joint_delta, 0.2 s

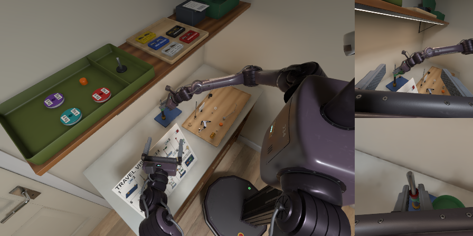R joints 39 41 -54 75 -20 -24 -114, 699 -226 157, 74 17 -64, 22 -97 0, 17. L joints 8 52 -6 115 -48 29 -128, 480 112 420, 28 -96 -8, -96 -28 3, 110. Torso joints 918. Base. Camera 297 355 988, 26 -52 -81, -92 -39 -5

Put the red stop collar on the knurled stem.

R499500499500501499500525 B500500500
